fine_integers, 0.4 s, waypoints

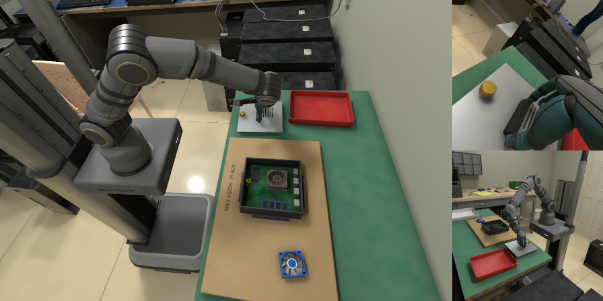R 474 182 31, -8 1 -100, 5 100 0, 33, tips 12 8 105, 13 71 105, 5 38 53. Base. Camera 474 -395 574, -15 60 -79, 99 10 -11
47438,18206,3098,-748,-30627,-62,3345,1161,825,10470,1272,7083,10532,528,3775,5280,0,0,0

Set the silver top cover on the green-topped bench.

47428,18157,1952,-762,-30657,-62,2017,1166,717,10469,1291,7189,10534,528,3777,5271,4,8,0
